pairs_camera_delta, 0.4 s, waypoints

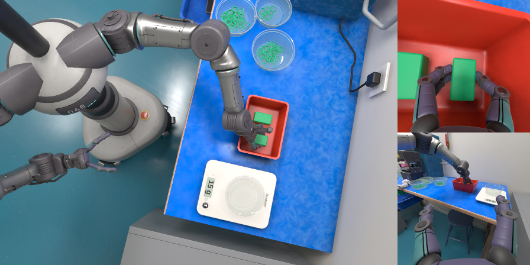R -237 53 898, 97 -21 11, 23 94 -25, 83, tips 0 -50 96, 8 49 97, -8 49 97. L 188 22 1039, 51 32 80, -22 95 -24, 28, tips 0 20 96, 8 -19 97, -8 -20 97. Camera 1056, 1 -14 -99

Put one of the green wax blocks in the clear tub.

R: position x=+0 y=+0 z=+0 | L: position x=-3 y=+5 z=-55 rotation rx=-0.1 ry=+0.3 rz=+2.5 grip=-15 thumb thumb_x=+0 thumb_y=-11 thumb_z=-4 index index_x=+0 index_y=+9 index_z=-3 middle middle_x=+0 middle_y=+10 middle_z=-3
